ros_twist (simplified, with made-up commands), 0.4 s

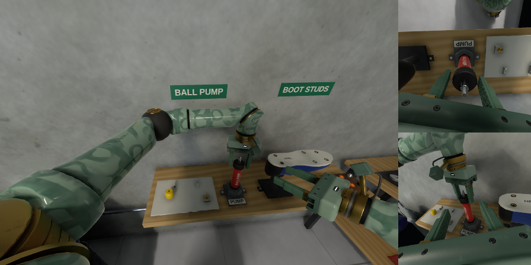R 540 1 249, 32 92 -23, 94 -33 0, 60. L 585 148 178, -1 0 -100, -44 90 1, 55. Head 35 31. Camera 171 52 562, 70 49 -51, 58 -82 0

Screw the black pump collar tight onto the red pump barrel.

right_twist: {linear: {x: 0.000, y: 0.000, z: 0.000}, angular: {x: 0.00, y: 0.00, z: 0.00}}
right_gripper: {position: 0.060}
left_twist: {linear: {x: 0.001, y: -0.001, z: 0.000}, angular: {x: 0.00, y: -0.01, z: 0.01}}
left_gripper: {position: 0.036}
head: {pan: 0.00, tilt: 0.00}
